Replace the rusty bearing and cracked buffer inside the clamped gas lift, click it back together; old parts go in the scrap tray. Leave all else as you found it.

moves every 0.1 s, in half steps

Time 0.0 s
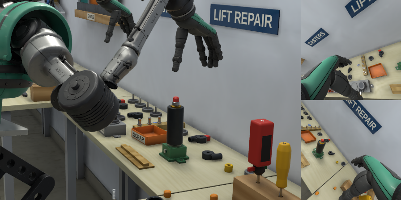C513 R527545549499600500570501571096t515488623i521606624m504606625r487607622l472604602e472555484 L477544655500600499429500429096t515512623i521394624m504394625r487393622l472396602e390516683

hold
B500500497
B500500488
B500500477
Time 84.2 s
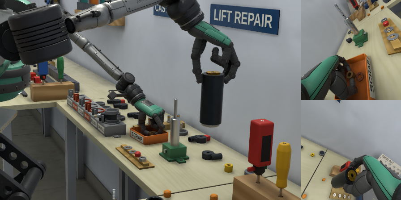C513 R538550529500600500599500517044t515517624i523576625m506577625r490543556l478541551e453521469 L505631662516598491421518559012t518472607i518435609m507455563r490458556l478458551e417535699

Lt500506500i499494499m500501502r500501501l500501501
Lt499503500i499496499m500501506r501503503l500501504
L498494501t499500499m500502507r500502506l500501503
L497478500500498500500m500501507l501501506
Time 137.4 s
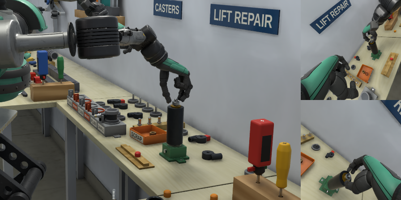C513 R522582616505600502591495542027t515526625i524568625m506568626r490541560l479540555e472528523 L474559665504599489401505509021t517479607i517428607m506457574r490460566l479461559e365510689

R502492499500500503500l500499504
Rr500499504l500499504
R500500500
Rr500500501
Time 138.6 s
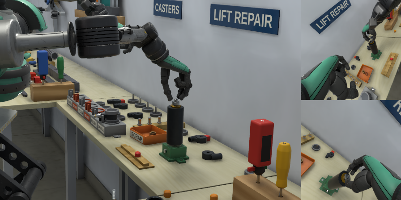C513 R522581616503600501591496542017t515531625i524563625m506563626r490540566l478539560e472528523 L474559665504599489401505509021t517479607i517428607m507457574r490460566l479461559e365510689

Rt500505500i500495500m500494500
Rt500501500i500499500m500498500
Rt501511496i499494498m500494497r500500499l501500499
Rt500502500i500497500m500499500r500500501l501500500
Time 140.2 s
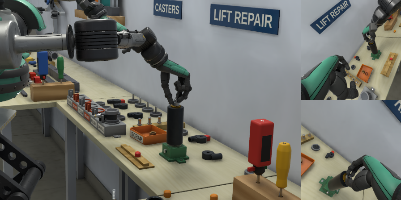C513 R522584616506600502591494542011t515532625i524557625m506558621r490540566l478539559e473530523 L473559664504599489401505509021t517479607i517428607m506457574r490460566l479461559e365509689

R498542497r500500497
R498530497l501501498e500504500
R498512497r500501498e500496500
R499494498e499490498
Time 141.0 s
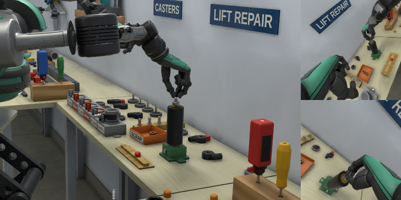C513 R522580616503600501591496542000t516543622i523555624m506558624r490541562l479540556e472527523 L474559665504599489401505509021t517479607i517428607m506457574r490460566l479461559e365509689

Rt499493502
hold
Rt500491501i500507501m500506501r500500502
Rt500489500i500510500m500510500l500499501
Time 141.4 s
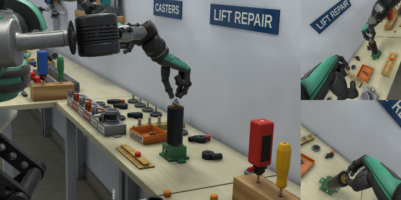C513 R522580616503600501591496542013t515533624i524561626m506561625r490541565l479540559e472527523 L474559665504599489401505509021t517479607i517428607m506457574r490460566l479461559e365509689

Rt500491500m500509500
hold
hold
hold
R499506498502500499500
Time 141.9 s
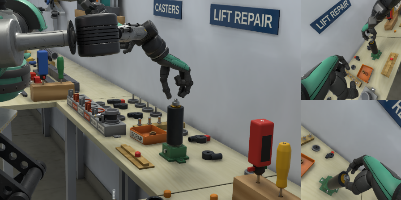C513 R522580616503600501591496542027t515526624i524568625m506568625r490541566l479539559e472527523 L474559665504599489401505509021t517479607i517428607m506457574r490460566l479461559e365509689

R499514498502500496500
R499522498503500493500
R499524498503500493500
R499520498502500496500
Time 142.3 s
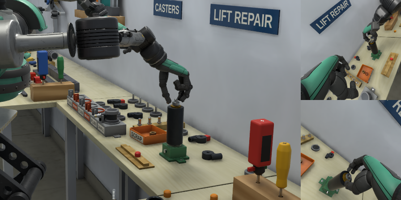C513 R522584616507600503590492542027t515526624i524568625m506568625r490541566l479539559e473529522 L474559665504599489401505509021t517479607i517428607m507457574r490460566l479461559e365509689

hold
hold
hold
Rt500505500i500496500m500496500
hold
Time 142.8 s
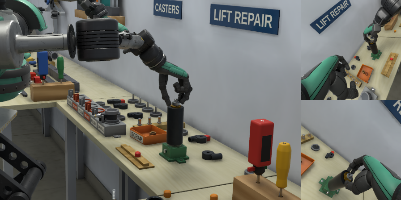C513 R522585616508600504590491542026t515527624i524567625m506568625r490541566l479539559e473529522 L474559665504599489401505509021t517479607i517428607m507457574r490460566l479461559e365509689

Ri500496500m500496500
Rt500504500i500495500m500495500
Rm500501500
Rt500501500i500495500m500501500
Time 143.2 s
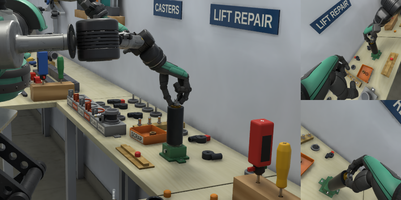C513 R522585616508600504590491542017t515531624i524562626m506564626r490541566l479539559e473529522 L474559665504599489401505509021t517479607i517428607m506457574r490460566l479461559e365509689

Rt500503499i499499499m500497499
Rt501510497i499496498m500493498r500500498l500500498
Rt501513496i498495498m500492498r500500497l501500497
Ri499494498
Rr499500497l501501497
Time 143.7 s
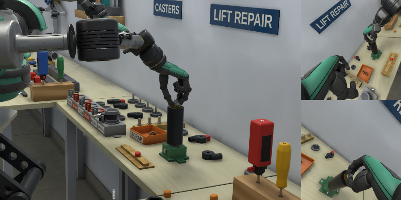C513 R522585616508600504590491542015t515533624i523561625m506564626r491540563l479539557e473529522 L474559665504599489401505509021t517479607i517428607m506457574r490460566l479461559e365509689

R499496498t501511497m500493497r499500497
R500494500l500500498
Rt501512497m500492497r500501497l500500498
Rt501514496i499493498l500500498
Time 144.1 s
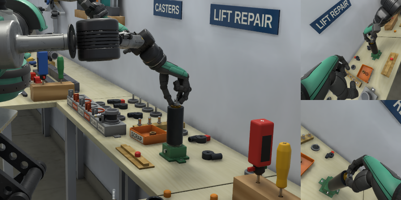C513 R522585616508600503590491542014t515533624i524561625m507564625r490541560l479540554e473529522 L474559665503599489401504509021t517479607i517428607m506457574r490460566l479461559e365509689

R499496498t501516495m499491497r500501497l500501498
Rt501517494i499493498m499491496l500501498
Rt500508497i499496499m500495498r500500499l500500499
R500498500t500499500i499500500m501500500r500500501l500499501
R500500500i500501500m501501500
R499500498t500499500i500502500m500502500
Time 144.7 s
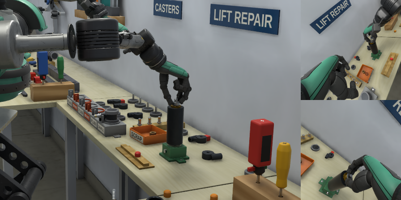C513 R522585616508600504590491542017t515531624i524561625m507565626r490541558l478540553e473529522 L474559665504599489401505509021t517479607i517428607m506457574r490460566l479461559e365509689

Rt500498500i500503500m500502500
Rt500497500i500503500m500503500
Rt500493500i500507500m500506500r500500502l501500502
R500498500m500504500l501500504
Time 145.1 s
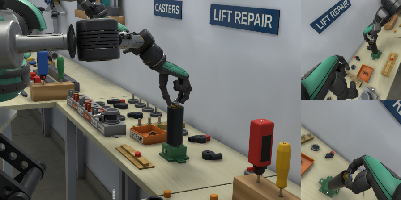C513 R522585616508600504590491542027t515526624i524567625m507570626r490541560l478539554e473529522 L474559665504599489401505509021t517479607i517428607m507457574r490460566l479461559e365509689

R500494500l501499503
R500484500i500502500r500500502l501499503
R500472500l500500502
R500460500r500500502l500500502e497474500
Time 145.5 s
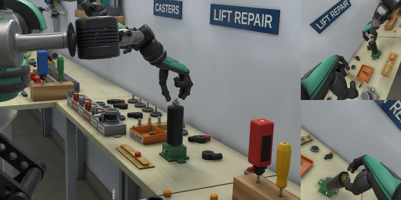C513 R522580616508600504590491542031t515524624i524570625m507571626r490541562l479539558e473528521 L474559665504599489401505509021t517479607i517428607m506457574r490460566l479461559e365509689

R480464492r500500502
R443476479r500500502l500500502
R418504467r500500502
R413534464501502502500
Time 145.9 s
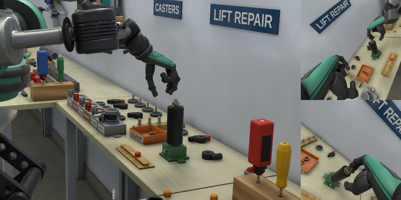C513 R509578611509600504590491542032t515524624i524570625m507571626r490541565l478539560e472524515 L474559665504599489401505509021t517479607i517428607m507457574r490460566l479461559e365509689

R420562466r500499501e501516470
R432582472r500499501e502524482
R447594481e503538493
R464602487e503548500
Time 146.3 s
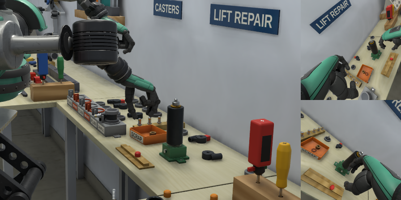C513 R496596606508600504591491541032t515524624i524570625m507571626r490540566l478539560e472530510 L474559665504599489401505509021t517479607i517428607m506457574r490460566l479461559e365509689

R477604492e502552506
R487602495e500556510
R493584497e498544511
R497558500e498530511
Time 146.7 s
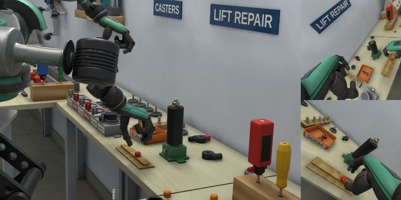C513 R494616605508600503591491541032t515524624i524570625m507571626r490540566l478539560e473540513 L474559665504599489401505509021t517479607i517428607m506457574r490460566l479461559e365509689

R500532500
hold
hold
R500500500
hold
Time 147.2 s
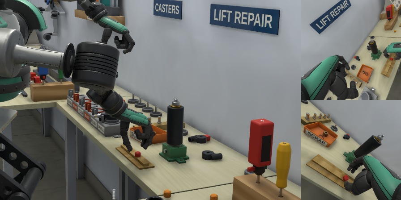C513 R494619605508600503591491540032t515524624i524570625m507571626r490540566l478539560e472543513 L474559665504599489401505509021t517479607i517428607m507457574r490460566l479461559e365509689

R499504498
R499514498
R499522498
R499522498
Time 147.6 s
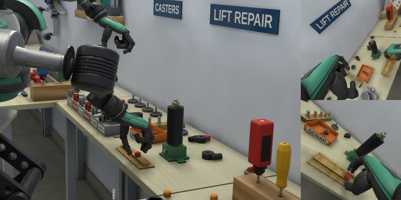C513 R494622605508600503591491540032t515524624i524570625m507571626r490540566l478539560e472545513 L474559665504599489401505509021t517479607i517428607m506457574r490460566l479461559e365509689

R500514500
hold
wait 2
R500500500t500505500i500496500m499494499
hold
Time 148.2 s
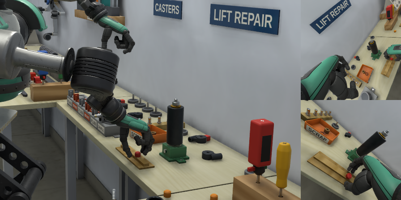C513 R494624605508600503591491540030t515524624i524569625m507570626r490540566l478539560e472546514 L474559665504599489401505509021t517479607i517428607m506457574r490460566l479461559e365509689

Ri500496500m500494499
Rt500504500i500495500m500495500
Rt500504500m500496500
Ri500495500m500496500
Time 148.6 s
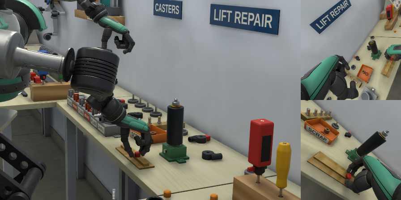C513 R494624605508600503591491540017t516530624i524563625m506562625r490540566l478539560e472546514 L474559665504599489401505509021t517479607i517428607m507457574r490460566l479461559e365509689

Rt499504500i500495500m500495500
Rt499504500i500495500
Rt499499500i500495500m500501500
Rt500502499i499499499m500499499
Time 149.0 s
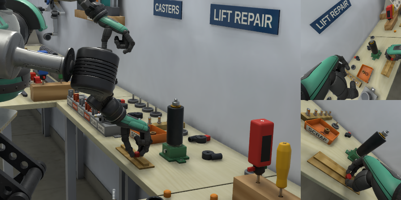C513 R494623605508600503591491540013t515531625i524559626m506560626r490540566l478539560e472546514 L474559665504599489401505509021t517479607i517428607m506457574r490460566l479461559e365509689

Rt501509498i499498499m500496498r500500499l500500499
Rt502514496i499496498m500493498r500500497l501500497
R500492500t501511497i499496499m500495498
R500478500t501511497i499495499m499494498r500500497l501501497
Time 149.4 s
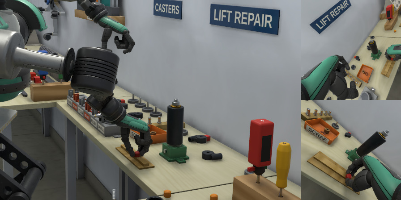C513 R494623605508600503591491540011t515533624i524559625m507560625r490540563l479539558e472546514 L474559665504599489401505509021t517479607i517428607m507457574r490460566l479461559e365509689

R500452500i499495498r500500497l501501497e504468492
R500422500e505452489
R506402501r500500497l500500498e502444486
R510392503t501512496m500494497l500500498e501442487
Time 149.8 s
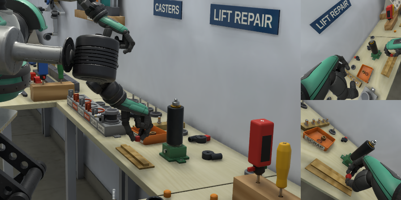C513 R494608605508600504591491540011t515533624i524558625m506559625r490540560l479540555e473537511 L474559665504599489401505509021t517479607i517428607m506457574r490460566l479461559e365509689

R520392508t501511497r500501497l500500498e499444491
R534394513l500501498e497450500
R552402522l500501498e497456510
R568418528r499501499e498468521
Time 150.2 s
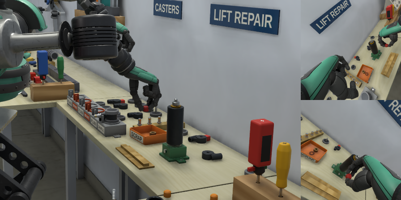C513 R501585608508600504591491541011t515533624i524559625m506559625r490541557l479541552e472526511 L474559665504599489401505509021t517479607i517428607m506457574r490460566l479461559e365509689

R582436533m500495498l500501499e499480533
R587456536499498498500r499501499
R575482530m500494498r500501499
R548506520t501513496i499494499
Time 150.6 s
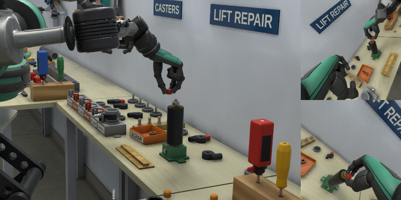C513 R518576614507600503590492542011t515533624i524559625m506559625r490542556l478541551e472524520 L474559665504599489401505509021t517479607i517428607m506457574r490460566l479461559e365509689

R523514508t501515495i498494498m500492497r500501499
R508510501t501513496m500493497
Rt500510497i499495498m500494497
hold
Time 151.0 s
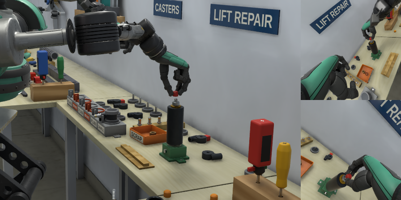C513 R521578616508600503590492542010t515533624i523558625m506559625r490543556l478542551e472526521 L474559665504599489401505509021t517479607i517428607m507457574r490460566l479461559e365509689

R500500500502500499500i499496499
Ri499496499
hold
R500500500497500500500
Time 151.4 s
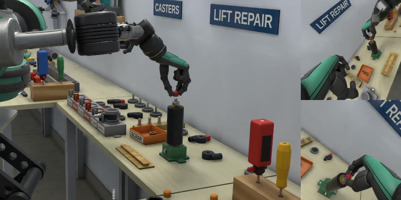C513 R522578616508600504590491542011t515533624i524559625m506559625r490543556l478542551e472526521 L474559665504599489401505509021t517479607i517428607m507457574r490460566l479461559e365509689

R498502501494500499500
R500502503492500499500
R502502503492500499500
R501506502493500500500
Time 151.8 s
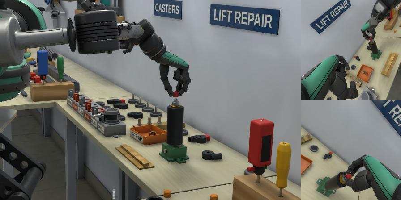C513 R522578616509600499590492543011t515533624i524559625m506559625r490543556l478542551e472525524 L474559665504599489401505509021t517479607i517428607m506457574r490460566l479461559e365509689

R500514500
R500516500
R500512500
hold
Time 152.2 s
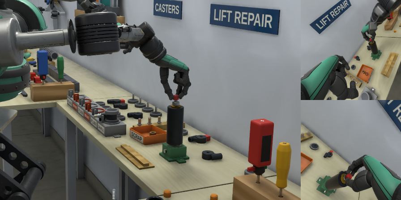C513 R522581616508600497590494543011t515533624i524558625m506559625r490543556l478542551e472526525 L474559665504599489401505509021t517479607i517428607m506457574r490460566l479461559e365509689

hold
Rt501511496m500493497
Rt501510497
hold
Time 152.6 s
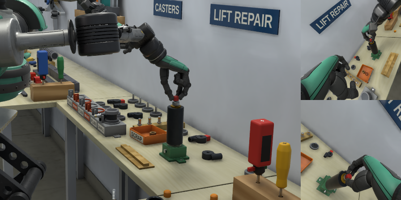C513 R522581616508600497590494543011t515533624i524558625m506559625r490543556l478542551e472527525 L474559665504599489401504509021t517479607i517428607m506457574r490460566l479461559e365509689

R500500500t500505499i500498500m500497499
Rt500501500i500501500m499500500
R497502500t500499500m500501500
Rt500499500i500502500m500502500
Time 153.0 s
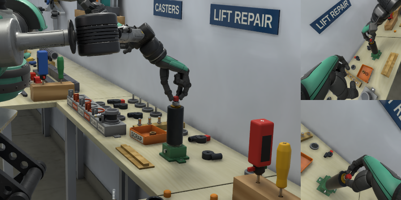C513 R522582616508600497590493543013t514532624i524559625m506561626r490543556l478542551e472527525 L474559665504599489401505509021t517479607i517428607m506457574r490460566l479461559e365509689

R500500500t500498500i500502500m500502500
Rt500497500i500503500m500502500
R500498500t501496500i500505500m500504500r500499504l500500502
Rl500499503
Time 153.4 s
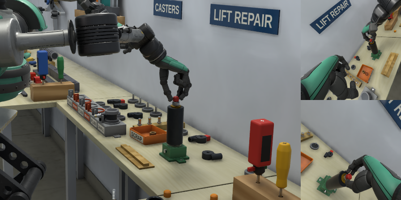C513 R522582616508600497590494543019t514529624i524563625m506564626r490542556l478542551e472527525 L474559665504599489401505509021t517479607i517428607m506457574r490460566l479461559e365509689

R500494500501500502500i500503500r500498507l501497504
R500486497503500505500l501498505
R500482497505500507500r500500504l500500503
R500482497506500505500r500500502l500500503e501490494
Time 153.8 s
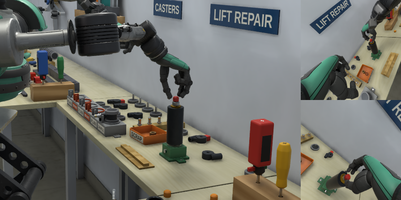C513 R522579616506600499590495543023t515527624i524565625m506566626r490541563l479539557e472526524 L474559665504599489401505509021t517479607i517428607m507457574r490460566l479461559e365509689

R502488499505500504500r500500502
R500494500
R500498500r500500502l501500501
hold
hold
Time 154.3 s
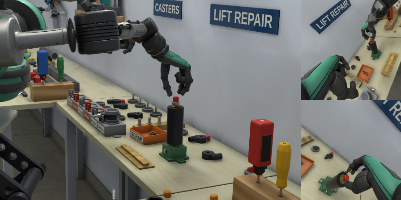C513 R522578616504600502590496542023t515527624i524566625m506566626r490541566l479539559e472525523 L474559665504599489401505509021t517479607i517428607m506457574r490460566l479461559e365509689

Rt500505500i500495500m500494500
hold
Rt500505500i500495500m500494500
Rt500504500i500495500m500494500
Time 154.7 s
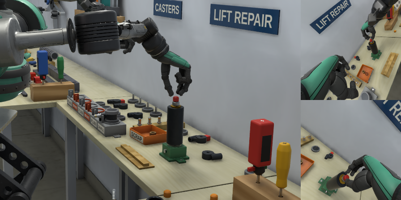C513 R522578616504600502590496542013t515532624i524560625m506560626r490541566l479539559e472525523 L474559665504599489401505509021t517479607i517428607m506457574r490460566l479461559e365509689

Rt500504500i500495500
Rt500504500
Rt500504499i499498499m500497499
Rt501512496i499494498m500494497r500500498l500500499
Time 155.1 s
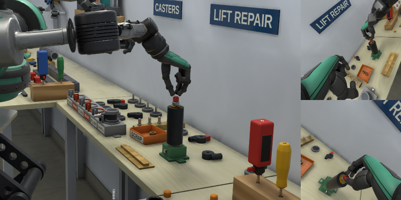C513 R522578616504600502590496542003t515537624i523556625m506555625r490541566l479539559e472525523 L474559665504599489401505509021t517479607i517428607m507457574r490460566l479461559e365509689

R500504500t500502499i500499499m500499499r500499500l500500501
R500514500t500507498i499496499m500497498r500500498l500500499
R497522500t501510496i499495498m499495498r500500497l500500497
R497528500t501512495i499494498m499494498l501500497
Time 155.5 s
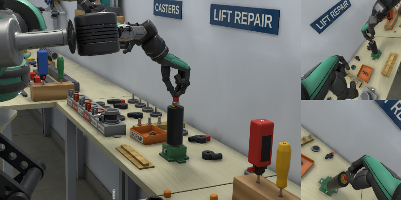C513 R522579616505600502590495542000t515543622i523552624m506551623r490540563l479539557e472526523 L474559665504599489401505509021t517479607i517428607m507457574r490460566l479461559e365509689

R499536498t501506498i500498499m500498500r500500497l501501497
R502544499t501501500i500501500m500501501r500500497l501501498
R502546499498500504500l500501498
Rr500501499
